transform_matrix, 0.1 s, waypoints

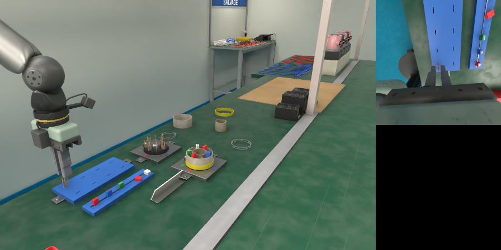R 268 -320 52, 0 0 -100, -1 -100 0, 12. Base. Camera -23 -879 386, 76 53 -37, 57 -82 -1
matrix: 1.000 -0.007 -0.002 0.268 -0.007 -1.000 -0.003 -0.320 -0.002 0.003 -1.000 0.052; gripper: 0.012
base: 0.000 0.000 0.000

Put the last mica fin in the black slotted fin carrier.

matrix: 1.000 -0.016 -0.001 0.269 -0.016 -1.000 0.006 -0.322 -0.001 -0.006 -1.000 0.038
